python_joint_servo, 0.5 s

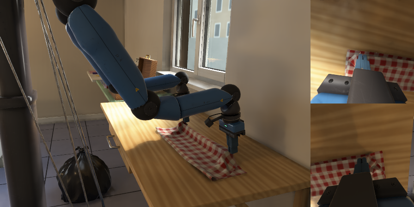R joints -1 27 73 0 -89 1, 633 -211 863, 17 0 -98, -1 -100 0, 3. L joints -4 26 73 -1 -89 4, 630 179 862, 18 0 -98, -1 -100 0, 2. Torso joints 711. Base. Camera 42 -926 1264, 34 91 -25, 94 -34 2
right.servo_j([-0.011, 0.463, 1.270, -0.007, -1.558, 0.018])
right.gripper.move(0.003)
left.servo_j([-0.072, 0.458, 1.276, -0.011, -1.556, 0.063])
left.gripper.move(0.002)
torso.move(0.711)
base.move(0.000, 0.000, 0.000)

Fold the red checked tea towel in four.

right.servo_j([-0.011, 0.464, 1.268, -0.007, -1.558, 0.018])
right.gripper.move(0.006)
left.servo_j([-0.071, 0.458, 1.275, -0.011, -1.558, 0.063])
left.gripper.move(0.000)
